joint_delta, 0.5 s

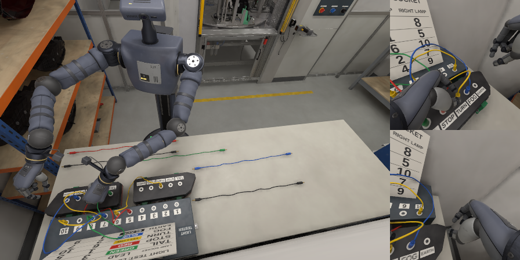R joints 81 35 -81 72 43 -60 64, 752 -238 189, 21 4 -98, 94 -27 19, 6, tips 15 32 124, 16 63 125, 7 43 74, -10 40 66, -21 39 59. L joints 60 -1 -51 51 46 -47 52, 710 -114 112, -4 -64 -77, -100 0 6, 1, tips 13 -35 125, 16 -57 126, 6 -45 63, -10 -43 56, -22 -42 51. Torso joints 742. Base. Camera 866 344 908, -60 -6 -79, -18 98 6

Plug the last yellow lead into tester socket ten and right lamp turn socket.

R500500500501500500500501t500500500i500500501m500500500r500500500l500500500 L499502500509497492506499t503479493i503521492m500501500r499500499l500501500
